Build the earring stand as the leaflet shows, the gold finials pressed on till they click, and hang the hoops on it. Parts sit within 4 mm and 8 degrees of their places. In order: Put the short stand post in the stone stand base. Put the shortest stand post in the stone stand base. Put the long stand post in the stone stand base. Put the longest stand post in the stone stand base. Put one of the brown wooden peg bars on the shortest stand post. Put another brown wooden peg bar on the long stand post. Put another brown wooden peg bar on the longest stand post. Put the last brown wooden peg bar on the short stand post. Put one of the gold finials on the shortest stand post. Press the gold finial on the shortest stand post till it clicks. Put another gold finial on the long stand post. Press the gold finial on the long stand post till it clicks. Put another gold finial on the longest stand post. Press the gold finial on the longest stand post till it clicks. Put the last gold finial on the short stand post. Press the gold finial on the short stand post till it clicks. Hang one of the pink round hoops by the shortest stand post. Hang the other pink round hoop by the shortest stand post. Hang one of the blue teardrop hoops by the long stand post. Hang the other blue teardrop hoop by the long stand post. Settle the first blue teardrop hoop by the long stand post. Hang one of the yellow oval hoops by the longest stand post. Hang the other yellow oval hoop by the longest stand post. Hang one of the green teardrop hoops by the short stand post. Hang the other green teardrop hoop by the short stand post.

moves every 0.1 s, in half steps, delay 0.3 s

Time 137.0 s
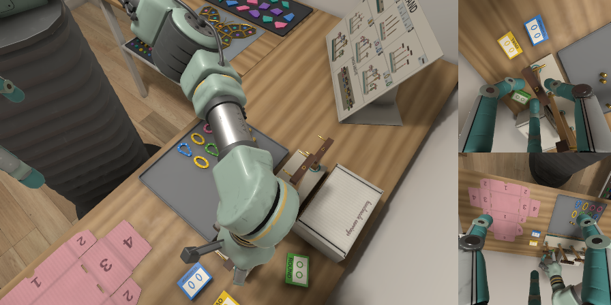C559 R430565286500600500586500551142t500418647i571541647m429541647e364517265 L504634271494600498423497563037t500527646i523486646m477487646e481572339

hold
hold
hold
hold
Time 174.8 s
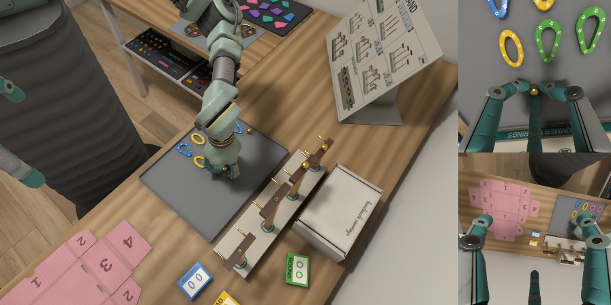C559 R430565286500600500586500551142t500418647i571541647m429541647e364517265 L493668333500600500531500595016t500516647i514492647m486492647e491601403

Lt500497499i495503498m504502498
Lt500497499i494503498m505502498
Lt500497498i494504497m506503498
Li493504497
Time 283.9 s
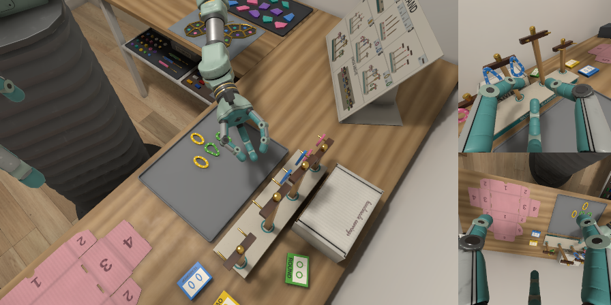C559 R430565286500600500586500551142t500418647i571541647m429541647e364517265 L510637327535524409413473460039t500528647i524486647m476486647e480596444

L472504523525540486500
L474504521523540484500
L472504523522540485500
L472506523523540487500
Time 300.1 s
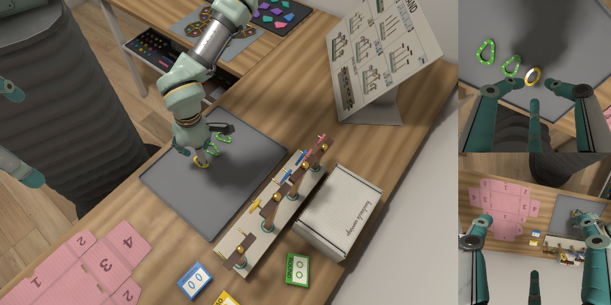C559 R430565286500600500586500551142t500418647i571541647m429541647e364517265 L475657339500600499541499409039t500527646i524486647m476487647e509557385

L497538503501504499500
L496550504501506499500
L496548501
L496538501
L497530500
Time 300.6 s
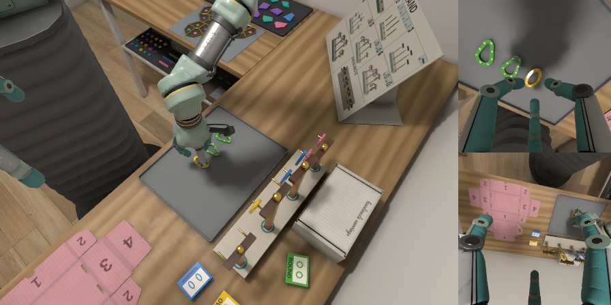C559 R430565286500600500586500551142t500418647i571541647m429541647e364517265 L475660339500600500540500408039t500527646i524486647m476487647e508559385

hold
hold
hold
hold
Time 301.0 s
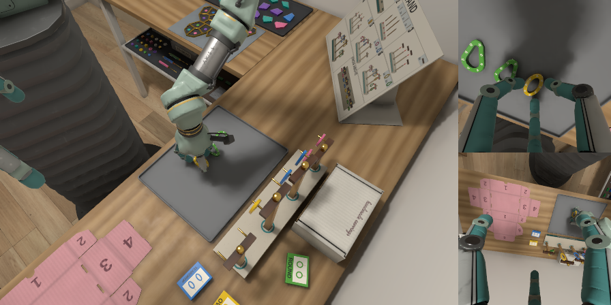C559 R430565286500600500586500551142t500418647i571541647m429541647e364517265 L475667339501600500538500408039t500527646i524486647m476487647e507563383

Lt500495500i495503500m505502500
hold
Li495503500m505503500
L497498503t500495500i499501499m502501500
Lt500498499i495503498m504503498
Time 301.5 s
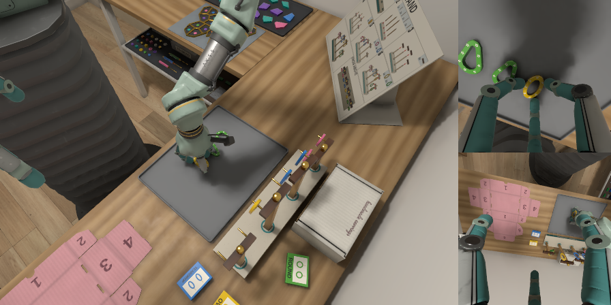C559 R430565286500600500586500551142t500418647i571541647m429541647e364517265 L475668339501600500538500408035t500525646i522487647m478487647e507564382

Lt500495498i492505496m508504496
hold
Lt500496498i492504497m508504497
Lt500496499
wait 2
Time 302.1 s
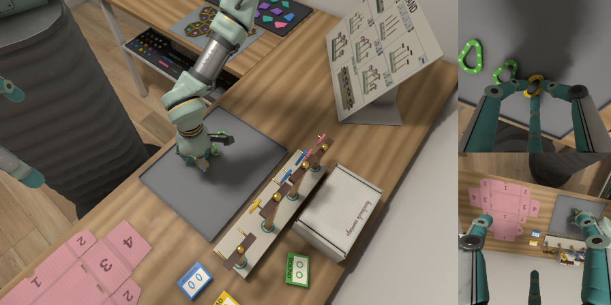C559 R430565286500600500586500551142t500418647i571541647m429541647e364517265 L475668339501600500538500408026t500521646i518490646m481490646e507564383

L499490501
L500478500
L502460496495500494500t500497499i494503498m506502498
L508446490489502488500
L517438480484502479500
L530436467480502472500
L543440455478500466500
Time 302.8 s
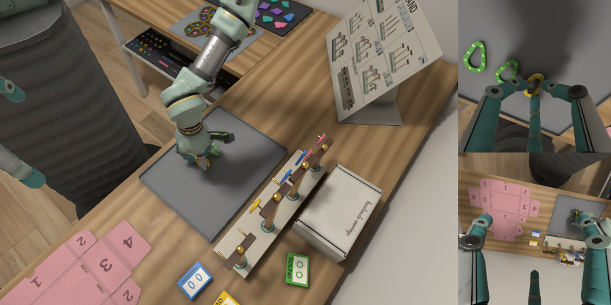C559 R430565286500600500586500551142t500418647i571541647m429541647e364517265 L476665339502600499538498408026t500521646i518490646m482490646e507562383

L554444446475500463500
L559448440473500462500
L561450439473500462500
L559450443473500462500
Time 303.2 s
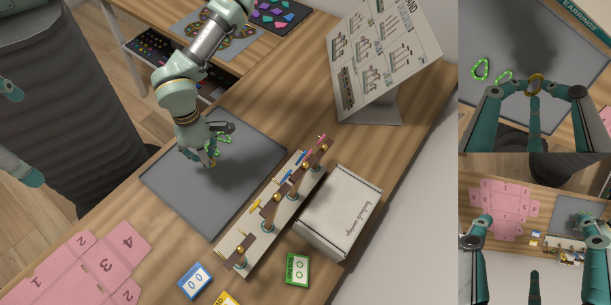C559 R430565286500600500586500551142t500418647i571541647m429541647e364517265 L482655333517598487536481409026t500521646i518490647m482490646e509558386

L556452446475500461500
L552450453475500461500
L546450458473500462500
L541450465473502462500
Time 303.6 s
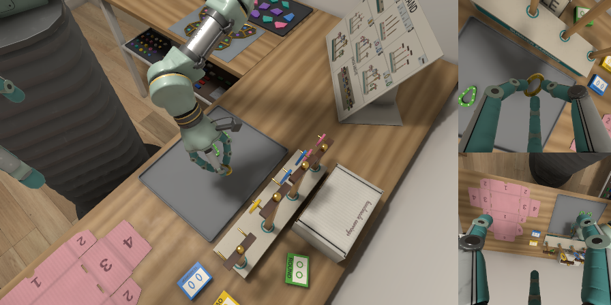C559 R430565286500600500586500551142t500418647i571541647m429541647e364517265 L492647322537589473530461413026t500521646i518490647m482490646e509557385

L537450472473502462500
L532452476473502462500
L528452480472502463500
L523454484472502463500
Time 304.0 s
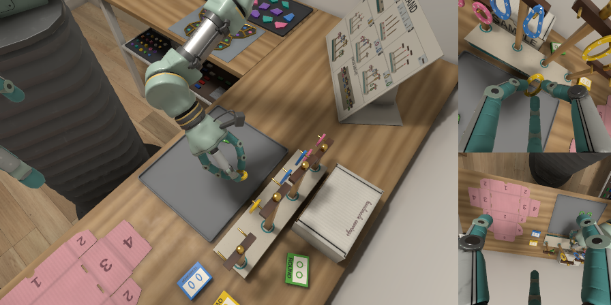C559 R430565286500600500586500551142t500418647i571541647m429541647e364517265 L501639315554574460519443420026t500521646i518490647m482490646e508558384

L519458488472502463500e496524501
L516462491472502463500e493526495
L515468492471504465500
L513474494471504465500
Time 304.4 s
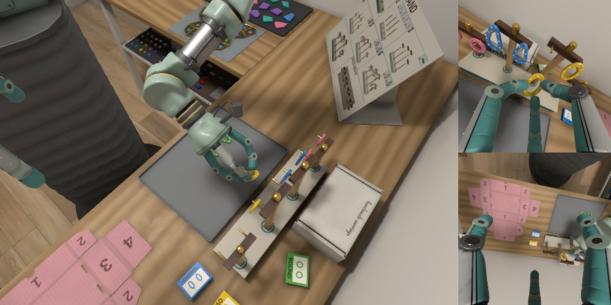C559 R430565286500600500586500551142t500418647i571541647m429541647e364517265 L507631311567554449505428430026t500521646i518490647m482490646e508562385

L513480494469504466500
L510486493472504469500
L509490495476504473500
L504494496484502482500
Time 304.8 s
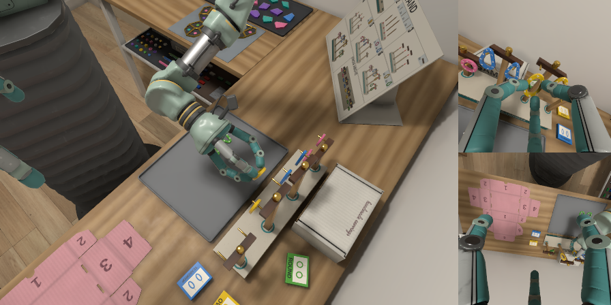C559 R430565286500600500586500551142t500418647i571541647m429541647e364517265 L510625309574530441488418444026t500521646i518490647m482490646e507566385

hold
hold
hold
hold
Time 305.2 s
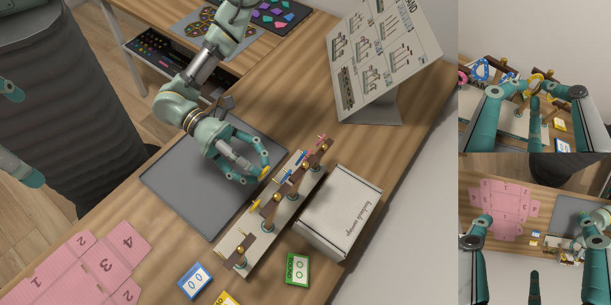C559 R430565286500600500586500551142t500418647i571541647m429541647e364517265 L512624308576512436476414455026t500521646i518490647m482490646e505572385

L506498495499500499500
L513500488
L522502480497500500500
L525506477
L522506480
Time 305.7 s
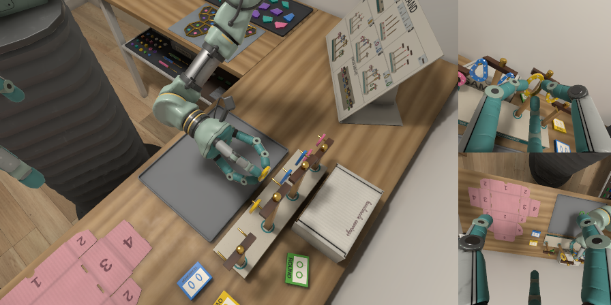C559 R430565286500600500586500551142t500418647i571541647m429541647e364517265 L512624307576510436475414456026t500521646i518490647m482490646e505573385

L515508487
L506510495
L499510499
hold
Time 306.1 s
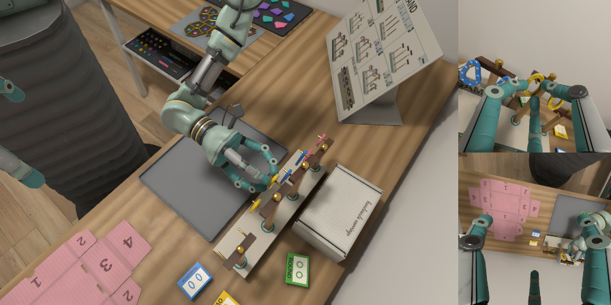C559 R430565286500600500586500551142t500418647i571541647m429541647e364517265 L517625304576510436475413457026t500521646i518490647m482490646e504572382

hold
hold
hold
Lt500503500i502499500m498499500
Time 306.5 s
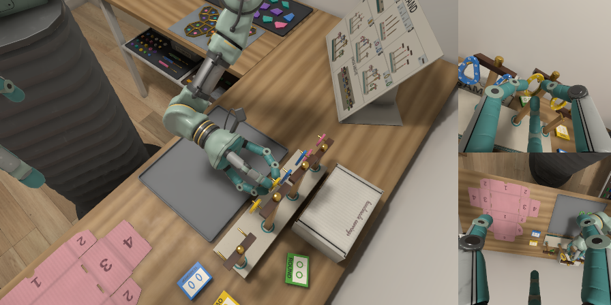C559 R430565286500600500586500551142t500418647i571541647m429541647e364517265 L517627303576510436475413457026t500521646i518490647m482490646e504573382

hold
hold
Lt500503500m498498500
Lt500501500m498498500
hold
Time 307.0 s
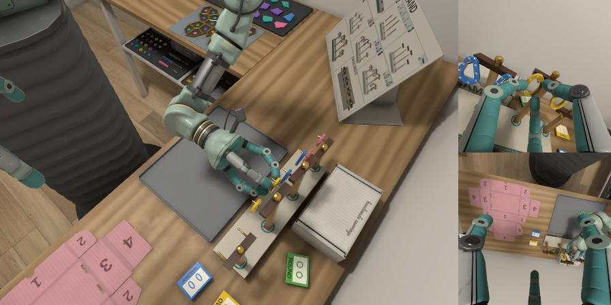C559 R430565286500600500586500551142t500418647i571541647m429541647e364517265 L517627303576510436476413457029t500523646i519489646m481490646e504573381

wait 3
L484494512t500502500i503498500m499499500e500498497
L472492523498498504500
L463492531498494513500
L462496532498488521500
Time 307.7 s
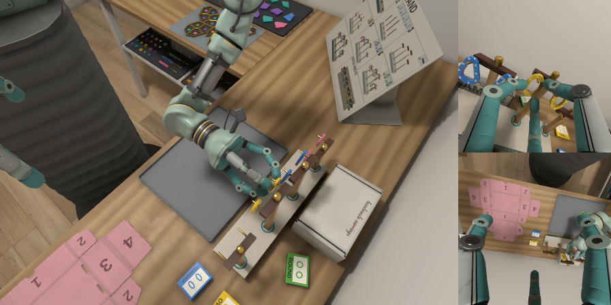C559 R430565286500600500586500551142t500418647i571541647m429541647e364517265 L517627303576510436476413457032t500525646i520489647m478488646e504573381

L466500528497484530500
L472506523498480537500
L476508519498478540500
L479514519498478540500
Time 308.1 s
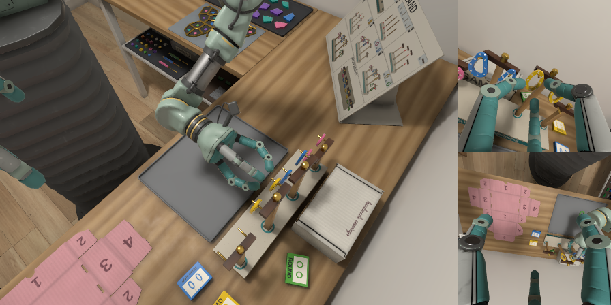C559 R430565286500600500586500551142t500418647i571541647m429541647e364517265 L513626307577514438482412457036t500526646i523487647m478487646e504574384

L481518520498476540500
L482522522498476540500
L482522522499476541500e503496500
L482524522499476541500e503494500
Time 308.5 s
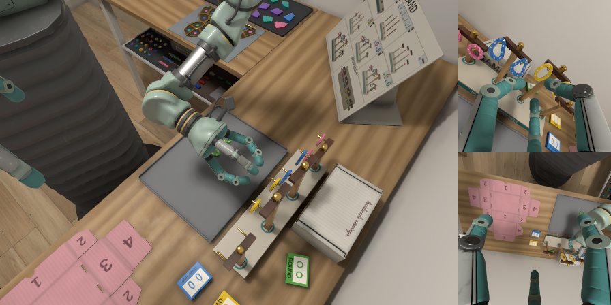C559 R430565286500600500586500551142t500418647i571541647m429541647e364517265 L509629311579531447506410457037t500527646i523487647m478487646e504575386

L483526523499476541500e504490502
L482528525499476541500
L482528527499474541500
L479528530499474541500
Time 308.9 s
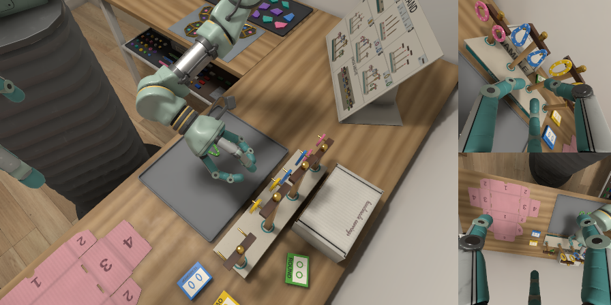C559 R430565286500600500586500551142t500418647i571541647m429541647e364517265 L507634315577549458533414460037t500527646i523487647m478487646e504576387

L479528533499474541500
L477528534501474540500
L477528537501474540500
L474526537501474540500
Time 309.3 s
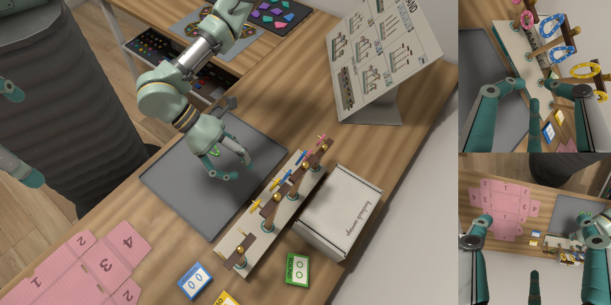C559 R430565286500600500586500551142t500418647i571541647m429541647e364517265 L504639320568566469557425466037t500527646i523487647m478487646e505575389

L474526540501474540500
L471524543502474538500
L469522547502474538500
L467520549502474538500
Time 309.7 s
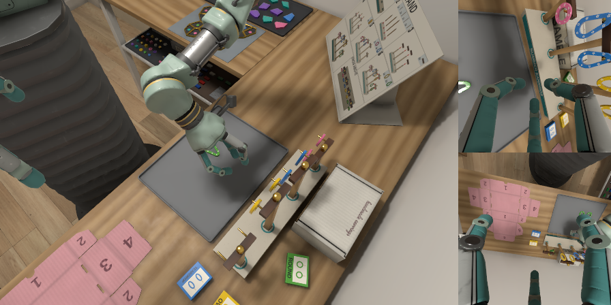C559 R430565286500600500586500551142t500418647i571541647m429541647e364517265 L500645326555581478577441476037t500527646i523487647m478487646e506573392

L464516552502474538500
L462514553504472537500
L459512556505472536500
L458512557504470534500
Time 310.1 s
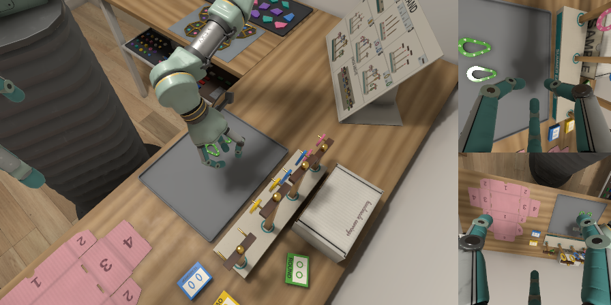C559 R430565286500600500586500551142t500418647i571541647m429541647e364517265 L495650333538591487591460488037t500527646i523487647m478487646e506571398

L458512557504470534500
L459514553504470531500
L467518544504472529500
L473522533505476523500
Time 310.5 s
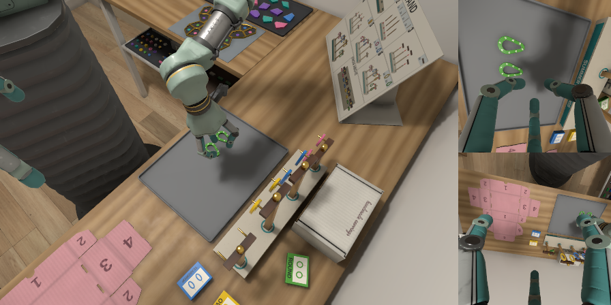C559 R430565286500600500586500551142t500418647i571541647m429541647e364517265 L489653343520598494598480503037t500527646i523487647m478487646e507569405

L483516520504482516500
hold
hold
hold
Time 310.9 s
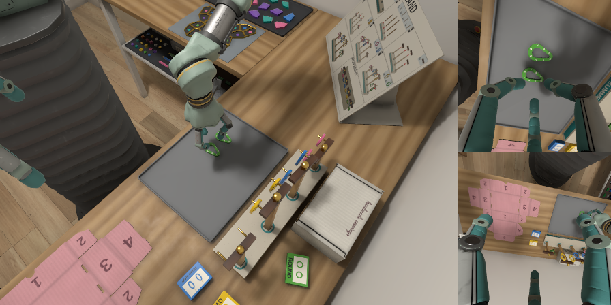C559 R430565286500600500586500551142t500418647i571541647m429541647e364517265 L483656351504600499598497519037t500527646i523487647m478487646e507568410

hold
L496518501
L494536500
L494550500
L496548498
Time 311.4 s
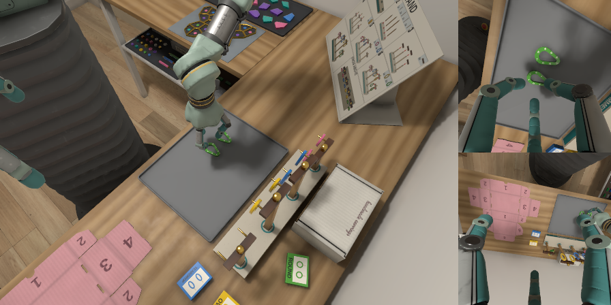C559 R430565286500600500586500551142t500418647i571541647m429541647e364517265 L482657352500600500597500523037t500527646i523487647m478487646e506569411

L497540500
L497530500
L499518501
hold
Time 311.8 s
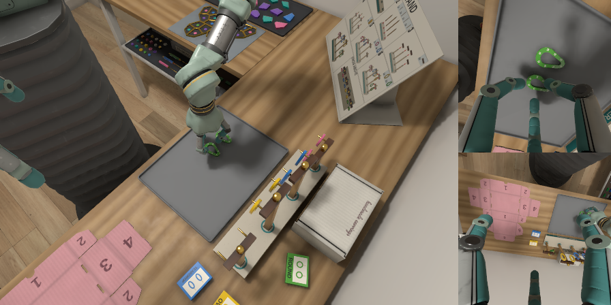C559 R430565286500600500586500551142t500418647i571541647m429541647e364517265 L482664352500600500597500523037t500527646i523487647m478487646e506572409

L496500501
hold
hold
hold
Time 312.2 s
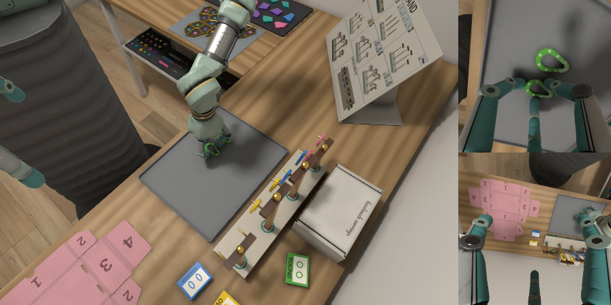C559 R430565286500600500586500551142t500418647i571541647m429541647e364517265 L482669352500600500597500523037t500527646i523487647m478487646e505575409

Lt500496500i496503500m503502500
hold
Lt500496500i495502500m503502500
Lt500496500i495502500m504502500
Lt500499500i498501499m501501500
Lt500496499i494504497m505503498
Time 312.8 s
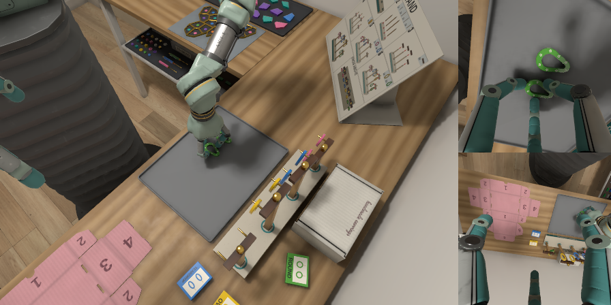C559 R430565286500600500586500551142t500418647i571541647m429541647e364517265 L481669352500600500597500523032t500524646i521489647m479488646e505575408

Lt500496498m506503497
Lt500495498i494504497m507504497
Lt500496499i494503498
Lt500497499
hold
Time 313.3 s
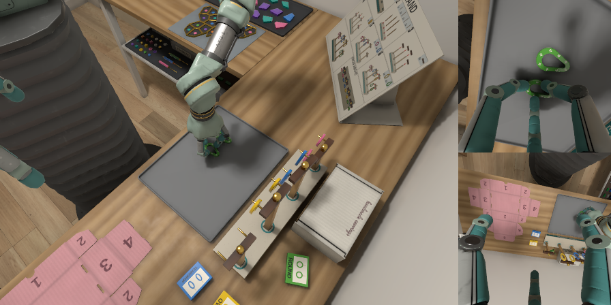C559 R430565286500600500586500551142t500418647i571541647m429541647e364517265 L481668352500600500597500523023t500520645i516491645m482490646e505575408

hold
L499490501
L500478500499500499500
L499464493495500494500
L499454482491500487500
L500452462484500479500
L503456441479502474500
L505464417473502470500e501512456
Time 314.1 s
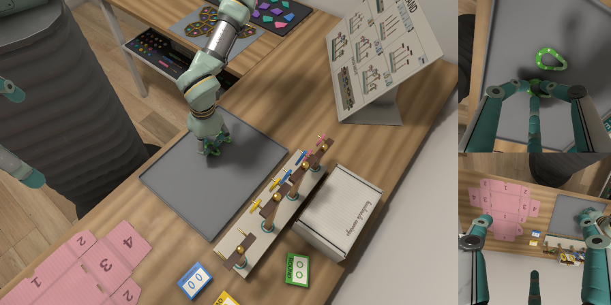C559 R430565286500600500586500551142t500418647i571541647m429541647e364517265 L482666351501600499597499523023t500519646i516491646m482490646e505574409

L506470400470500467500e497524443
L505474390469498466500
L502476387469496466500
L500476387469496466500
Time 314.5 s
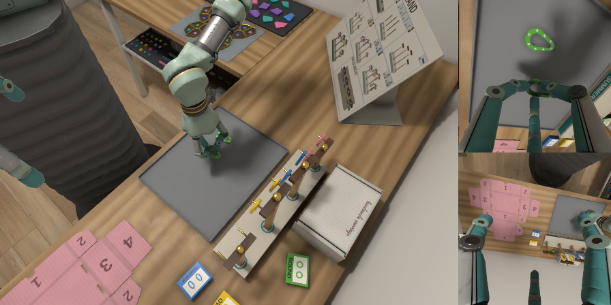C559 R430565286500600500586500551142t500418647i571541647m429541647e364517265 L483659343514598488597489523023t500519646i516491646m482490646e505574407

L498476388469496466500
L497474392469496466500
L493474398471496465500
L492472402469494463500
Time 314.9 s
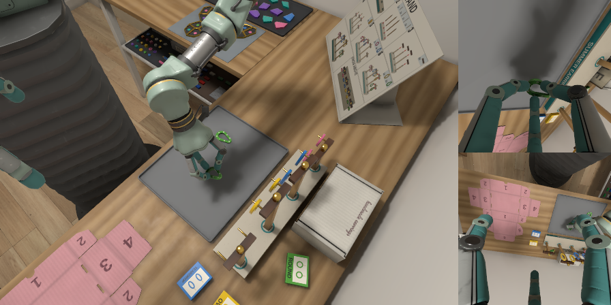C559 R430565286500600500586500551142t500418647i571541647m429541647e364517265 L484655324532591472593476527023t500519646i516491646m482490646e503580395

L490474409469494463500
L491472416468496465500
L492472423469496466500
L492474429471496465500e459532443
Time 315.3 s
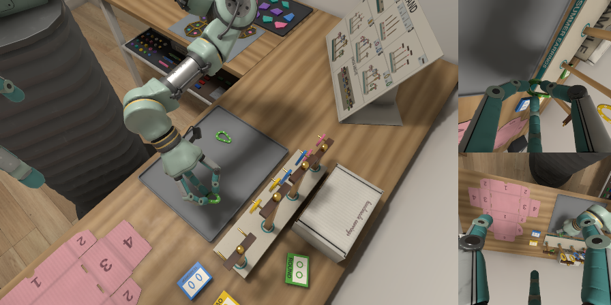C559 R430565286500600500586500551142t500418647i571541647m429541647e364517265 L484651306549577458587464535023t500519646i516491646m482490646e498588383

L493476436471496465500
L494478440471498465500
L498478448471498465500
L501482453471500465500
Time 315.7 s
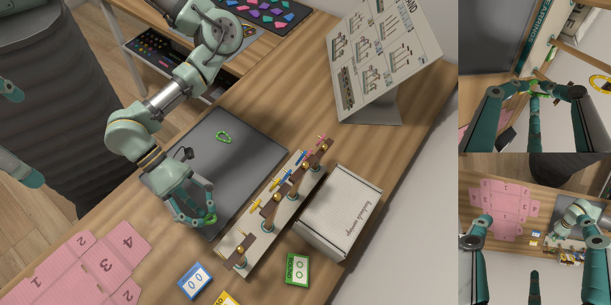C559 R430565286500600500586500551142t500418647i571541647m429541647e364517265 L483647292563557448577455544023t500519646i516491646m482490646e490595374

L505486461471500465500
L507492469473502468500
L507494478477504472500
L505496487485504481500
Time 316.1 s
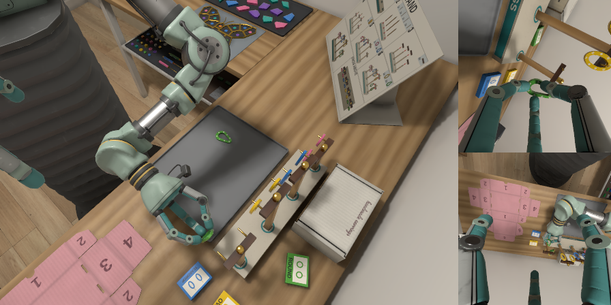C559 R430565286500600500586500551142t500418647i571541647m429541647e364517265 L483643282573534441567449554023t500519646i516491646m482489646e484600367

hold
hold
hold
hold
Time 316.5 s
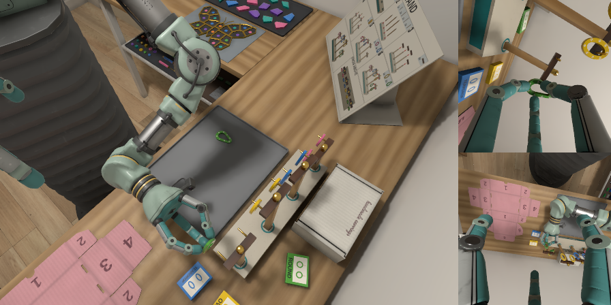C559 R430565286500600500586500551142t500418647i571541647m429541647e364517265 L485641277576513436559447560023t500519646i516491646m482489646e479603364

L507500496497498503500
L516502488494496505500
L526504481
L526504479496498504500e500486476
L524506481
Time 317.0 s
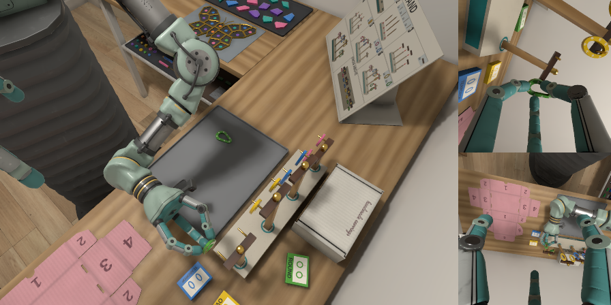C559 R430565286500600500586500551142t500418647i571541647m429541647e364517265 L485642277576511436559447561023t500519646i516491646m482489646e479603364

L516508485
L507510493499500501500
L501510499
hold
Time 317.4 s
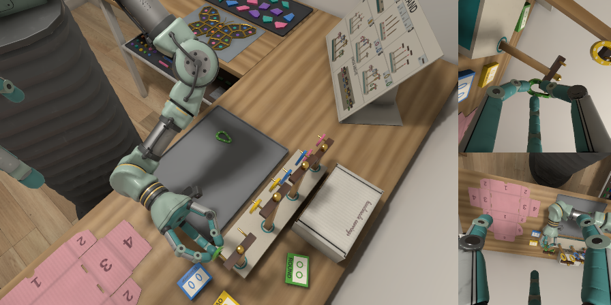C559 R430565286500600500586500551142t500418647i571541647m429541647e364517265 L490643273577511437559450563023t500519646i516491646m482489646e479602361

hold
hold
L499498501t500503500i502499500m498499500
hold
